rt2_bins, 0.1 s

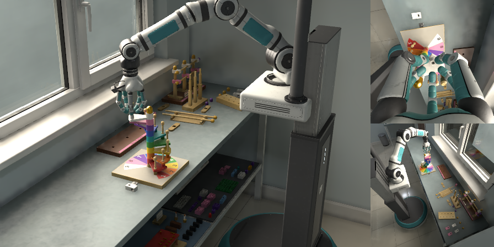R 542 438 1022, 0 0 -100, 47 -89 0, 29, tips 0 -24 146, 21 -7 146, 12 18 146, -13 18 146, -22 -7 146. Base. Camera -553 2126 1865, 41 -81 -41, -89 -45 0

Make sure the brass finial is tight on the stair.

0 118 120 136 128 128 134 192 128 128 128 128 128 128 128 128 128 128 128 128 128 128 128 128 128 128
